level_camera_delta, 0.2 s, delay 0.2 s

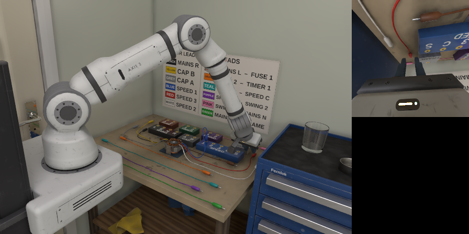R 330 546 1056, 40 77 50, -78 -1 63, 23. Base. Camera 602, 1 36 93, 100 -3 0

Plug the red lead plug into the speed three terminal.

R528531534500495500500 B500500500
